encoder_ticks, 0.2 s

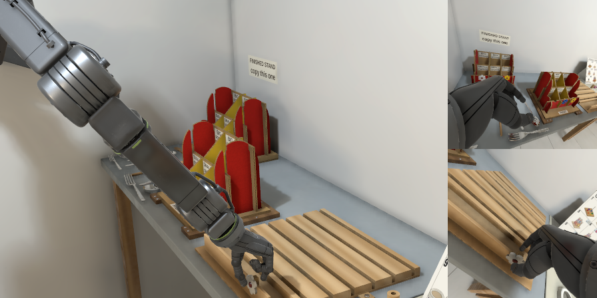R joints 12 64 -62 67 0 -6 86, 392 -511 31, 0 0 -100, 98 -19 0, 16, tips 13 19 104, 12 59 106, 5 36 62, -8 34 55, -18 33 50. L joints 24 63 -49 81 138 -40 -25, 481 283 223, -16 -78 -60, -98 17 4, 14, tips 13 -21 104, 13 -58 105, 6 -36 62, -8 -34 55, -18 -33 50. Torso joints 932. Base. Camera -193 -1320 612, 53 79 -31, 82 -57 -6
2190,2780,1343,2809,2053,1975,3031,16,13,19,104,12,59,106,5,36,62,-8,34,55,-18,33,50,2320,2767,1492,2968,3621,1590,1765,14,13,-21,104,13,-58,105,6,-36,62,-8,-34,55,-18,-33,50,932,0,0,2048

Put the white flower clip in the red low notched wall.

2190,2780,1343,2810,2054,1975,3031,10,13,23,104,12,54,106,5,36,62,-8,34,55,-18,33,49,2321,2767,1491,2968,3621,1590,1765,14,13,-21,104,13,-58,105,5,-37,61,-8,-34,55,-17,-33,50,932,0,0,2048
